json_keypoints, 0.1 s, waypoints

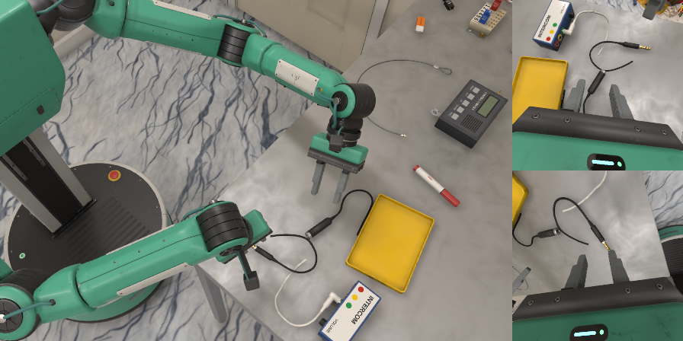R 644 176 904, 2 32 -95, -32 -90 -31, 35. L 695 364 915, 25 -58 -77, -97 -18 -17, 41. Camera 874 -71 1820, -32 37 -87, 76 65 0
{"right": {"points": [642.3, 138.4, 1017.9, 653.1, 201.2, 912.6, 635.5, 151.6, 895.7]}, "left": {"points": [665.2, 433.9, 1008.1, 665.5, 358.3, 910.0, 724.3, 369.5, 920.4]}}

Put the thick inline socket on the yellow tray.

{"right": {"points": [637.8, 183.0, 991.4, 659.1, 227.2, 878.4, 655.7, 172.7, 870.0]}, "left": {"points": [705.8, 412.8, 984.6, 685.6, 357.9, 875.5, 745.8, 354.5, 883.0]}}
